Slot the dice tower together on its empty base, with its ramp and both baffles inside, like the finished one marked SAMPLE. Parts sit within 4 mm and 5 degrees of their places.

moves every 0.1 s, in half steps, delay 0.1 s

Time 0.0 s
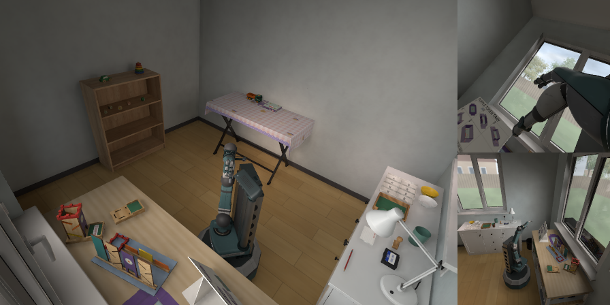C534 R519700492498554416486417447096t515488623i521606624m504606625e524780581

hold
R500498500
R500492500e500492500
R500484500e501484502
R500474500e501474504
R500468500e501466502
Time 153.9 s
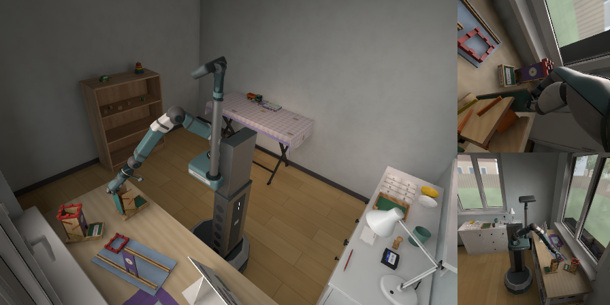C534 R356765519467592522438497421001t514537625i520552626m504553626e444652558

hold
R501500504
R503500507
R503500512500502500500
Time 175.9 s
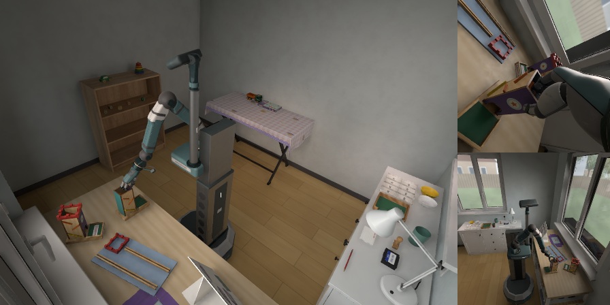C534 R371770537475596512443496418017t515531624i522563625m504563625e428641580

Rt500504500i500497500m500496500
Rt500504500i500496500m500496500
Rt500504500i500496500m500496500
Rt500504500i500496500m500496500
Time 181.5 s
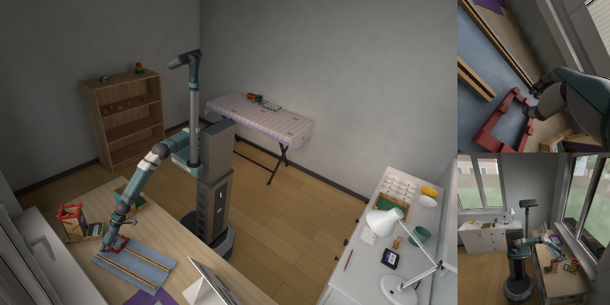C534 R367809458483598506463499407030t515524624i521569625m504569625e423704542

R500520500
hold
hold
Rt501505500i500496500m500495500
hold
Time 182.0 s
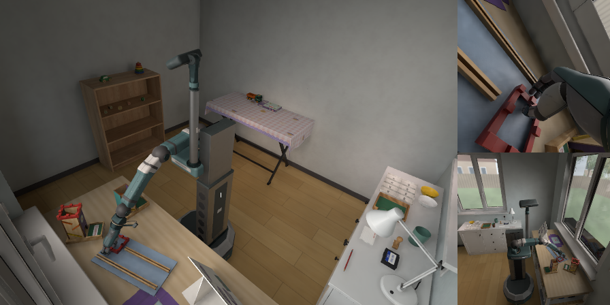C534 R366812458483598506463499407030t515524624i521569625m504569625e423707542

Rm500495500
Rt500504500i500496500m500495500
Rt500503500m500495500
Rt500503500i500496500m500495500
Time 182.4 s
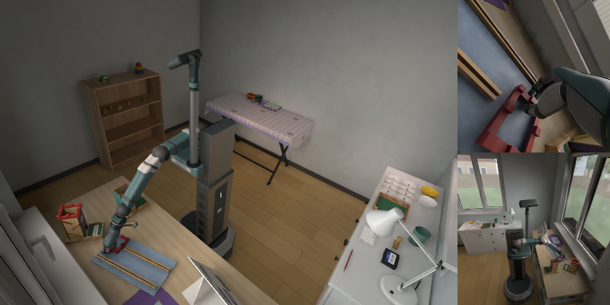C534 R366812458483598506463499407018t515530624i521564625m504562625e423707542

Rt500503500i500496500m500495500
Rt500504500i500496500m500495500
Rt500499500i500496500m501500500
Ri500496500
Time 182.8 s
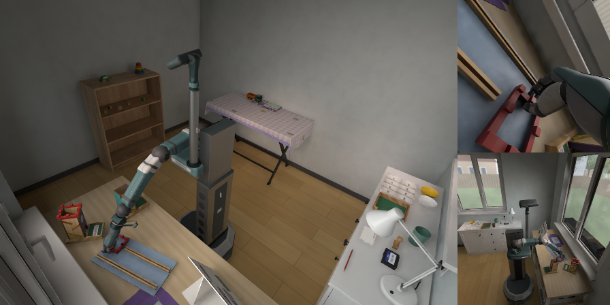C534 R366812458483598506463499407011t515532625i521559625m504558626e423707542

Ri500496500m500501499
Rt500505499i500499499m500498499
Rt501511498i500497499m500496499
Rt501516495i500494497m500494498
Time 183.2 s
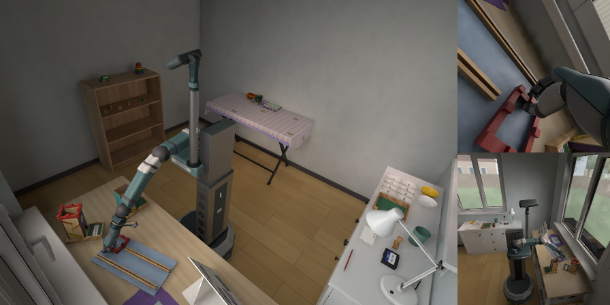C534 R366812458483598506463499407011t515532624i521557625m504558625e423707542

Ri500492497
Ri500491497m500494498
R500498500t501513496
R501486502
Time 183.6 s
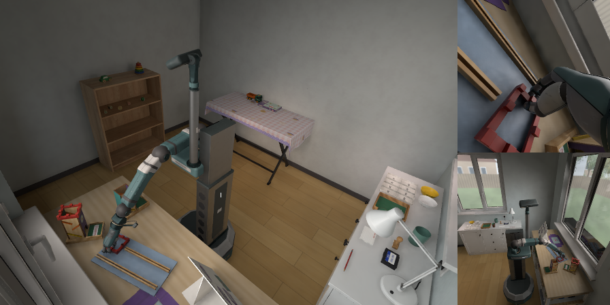C534 R366812458483598506463499407009t516534624i521558625m504557625e423707542

R501472502
R500460500
R500460500
R500472500
